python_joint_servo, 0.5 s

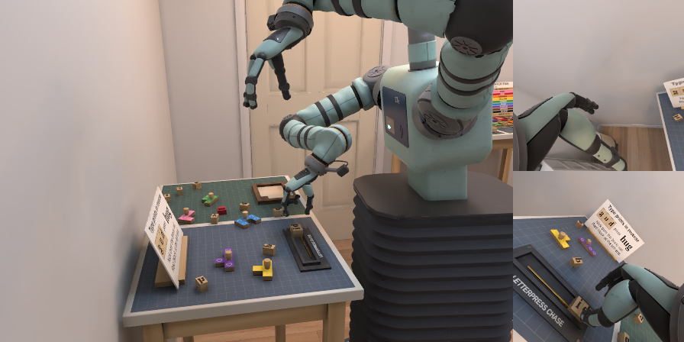R joints 73 16 -76 116 76 -129 142, 366 80 76, 0 0 -100, 99 15 0, 26, tips 13 13 104, 12 66 105, 5 37 61. L joints 138 93 -99 116 135 -131 140, 435 352 407, 0 1 -100, -64 -77 -1, 81, tips 13 10 103, 18 -89 104, 3 -90 105. Torso joints 231. Base. Camera 446 1021 497, 2 -95 -31, -100 -1 -4
right.servo_j([1.279, 0.273, -1.321, 2.019, 1.318, -2.259, 2.483])
right.gripper.move(0.026)
right.move_thumb(0.013, 0.013, 0.104)
right.move_index(0.012, 0.066, 0.105)
right.move_middle(0.005, 0.037, 0.061)
left.servo_j([2.416, 1.621, -1.726, 2.024, 2.351, -2.291, 2.436])
left.gripper.move(0.081)
left.move_thumb(0.013, 0.010, 0.103)
left.move_index(0.018, -0.089, 0.104)
left.move_middle(0.003, -0.090, 0.105)
torso.move(0.231)
base.move(0.000, 0.000, 0.000)

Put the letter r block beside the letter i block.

right.servo_j([1.316, 0.273, -1.295, 2.033, 1.393, -2.305, 2.518])
right.move_middle(0.005, 0.036, 0.062)
